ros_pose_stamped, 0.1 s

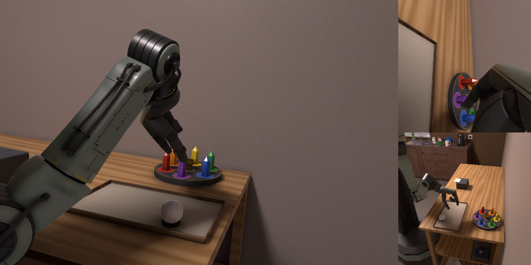R 622 -61 940, 50 -23 -84, 42 91 0, 38, tips 19 17 149, 19 95 150, 8 52 89, -13 48 80. Base. Camera 104 -469 1098, 82 54 -16, 56 -83 7
pose: {position: {x: 0.6220, y: -0.0611, z: 0.9396}, orientation: {x: 0.209, y: 0.935, z: -0.061, w: 0.280}}
gripper: {position: 0.0375}
thumb: {thumb_x: 0.0194, thumb_y: 0.0171, thumb_z: 0.1486}
index: {index_x: 0.0192, index_y: 0.0951, index_z: 0.1498}
middle: {middle_x: 0.0077, middle_y: 0.0524, middle_z: 0.0893}
ring: {ring_x: -0.0134, ring_y: 0.0484, ring_z: 0.0800}
base: {forward: 0.0000, left: 0.0000, turn_left: 0.000}

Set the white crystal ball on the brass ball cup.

pose: {position: {x: 0.5786, y: -0.0861, z: 0.9277}, orientation: {x: 0.234, y: 0.930, z: -0.069, w: 0.274}}
thumb: {thumb_x: 0.0195, thumb_y: 0.0168, thumb_z: 0.1486}
index: {index_x: 0.0191, index_y: 0.0952, index_z: 0.1498}
middle: {middle_x: 0.0077, middle_y: 0.0524, middle_z: 0.0895}
ring: {ring_x: -0.0133, ring_y: 0.0484, ring_z: 0.0801}
base: {forward: -0.0002, left: 0.0000, turn_left: 0.000}
